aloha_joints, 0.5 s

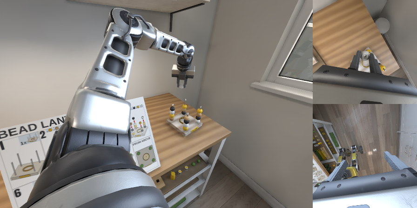R joints 6 138 21 91 -38 109 -163, 305 -352 446, 0 0 -100, 0 -100 0, 110. L joints -32 132 7 71 -62 58 44, 508 564 235, 27 30 -91, 73 -68 0, 26. Torso joints 367. Base. Head 62 30. Camera 83 80 466, 41 77 -50, 88 -47 0
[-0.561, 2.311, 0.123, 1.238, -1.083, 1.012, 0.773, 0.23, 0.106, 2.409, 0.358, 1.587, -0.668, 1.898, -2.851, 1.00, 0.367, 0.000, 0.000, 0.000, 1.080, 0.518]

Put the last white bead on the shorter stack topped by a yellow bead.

[-0.758, 2.298, 0.211, 1.197, -1.064, 0.869, 0.647, 0.11, 0.107, 2.408, 0.358, 1.587, -0.668, 1.898, -2.851, 1.00, 0.367, 0.000, 0.000, 0.000, 1.078, 0.519]
